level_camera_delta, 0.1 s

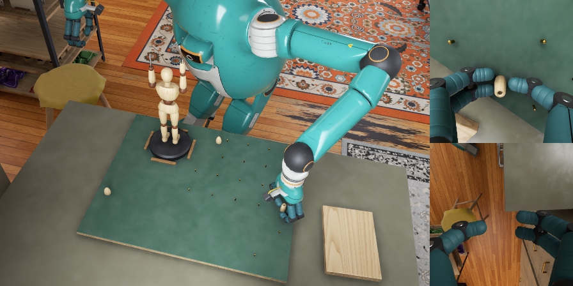R -358 734 1044, 0 100 -1, -21 -1 -98, 35, tips 0 -27 129, 12 26 131, -12 25 131. L 240 974 616, 0 100 0, -46 0 89, 16, tips 0 17 130, 12 -16 131, -12 -16 131. Base. Camera 990, 4 75 66, 100 -5 0

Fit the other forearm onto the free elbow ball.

R500500500500500500499t500500500i500499500m500500500 L500500500500500500493t500495500i500505500m500504500
